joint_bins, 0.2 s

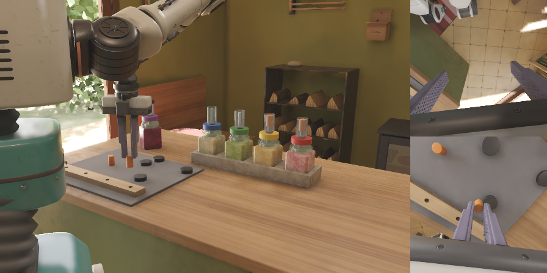R joints -50 128 27 115 -78 54 74, 403 -314 85, 0 0 -100, -48 -88 -1, 18. L joints -28 133 53 127 129 -79 63, 316 198 289, 0 0 -100, 0 100 0, 128. Torso joints 384. Base. Camera -701 -144 439, 91 -33 -27, -34 -94 0

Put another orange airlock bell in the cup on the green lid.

152 103 121 121 133 153 99 21 128 128 128 128 128 128 128 255 128 128 128 128
